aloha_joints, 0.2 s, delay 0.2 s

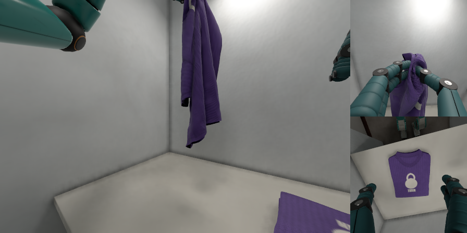R joints 103 45 -50 94 104 -114 -7, 421 -83 369, 1 0 -100, 10 99 1, 126, tips 0 -75 146, 12 74 147, -12 74 147. L joints 108 76 -31 97 -126 78 -49, 535 297 756, 100 -1 -1, -1 -100 1, 3, tips 0 18 144, 12 -2 145, -12 -3 146. Torso joints 480. Base. Head 40 0. Camera 177 57 307, 77 64 0, 64 -77 0
[1.880, 1.320, -0.543, 1.690, -2.197, 1.353, -0.863, 0.03, 0.000, 0.018, 0.144, 0.012, -0.002, 0.145, -0.012, -0.003, 0.146, 1.804, 0.794, -0.879, 1.648, 1.818, -1.997, -0.130, 1.00, 0.000, -0.075, 0.146, 0.012, 0.074, 0.147, -0.012, 0.074, 0.147, 0.480, 0.000, 0.000, 0.000, 0.699, 0.001]

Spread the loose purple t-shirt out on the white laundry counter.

[1.924, 1.214, -0.575, 1.679, -2.224, 1.357, -0.830, 0.00, 0.000, -0.012, 0.128, 0.012, 0.020, 0.132, -0.012, 0.020, 0.132, 1.747, 0.935, -0.829, 1.780, 1.873, -2.009, -0.060, 1.00, 0.000, -0.075, 0.146, 0.012, 0.074, 0.147, -0.012, 0.074, 0.147, 0.480, 0.010, 0.016, 0.069, 0.699, 0.001]
